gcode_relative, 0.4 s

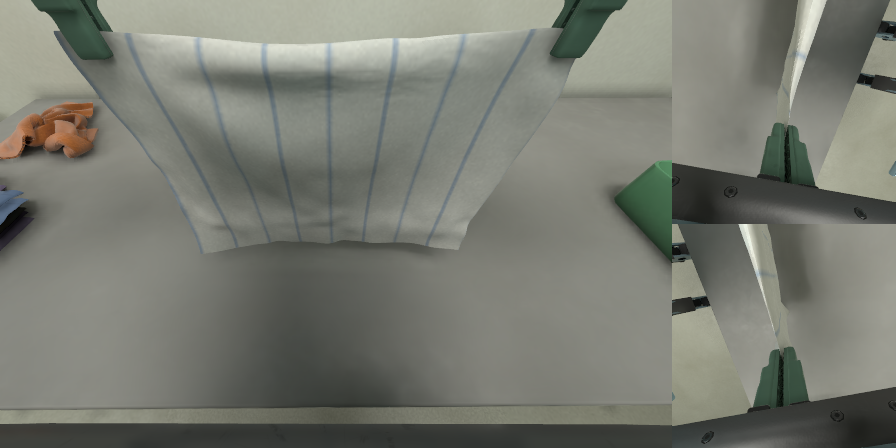R 455 -175 312, 0 0 -100, 100 1 1, 3. L 450 180 312, 0 -1 -100, -100 -1 0, 2. Base. Head 0 52. Camera 228 0 372, 62 0 -78, 0 -100 0

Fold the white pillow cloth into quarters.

T1 G91 G1 X0.0 Y0.0 Z0.0 A0.0 B0.0 C0.0 S0.0
T2 G91 G1 X0.0 Y0.0 Z0.0 A0.0 B0.0 C0.0 S0.0
